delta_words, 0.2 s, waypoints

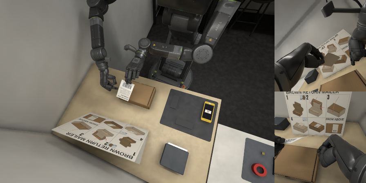R -236 715 333, 54 81 -23, -50 9 -86, 0, tips 21 44 80, 17 48 124, 6 44 74, -10 40 66, -22 38 60. L -136 628 324, -28 65 -71, 24 76 60, 0, tips 17 -40 125, 22 -54 125, 5 -49 122, -10 -43 55, -22 -42 51. Base. Camera 1637, -13 91 38, 99 14 0

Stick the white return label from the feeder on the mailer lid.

R right 1 cw 1t500500500i500501500m500500500r500500500l500500500 L right 2 down 10 away 2 tipaway 2 cw 1 tipright 11t500493498i500502499m500501500r500500500l500500500 B500500500
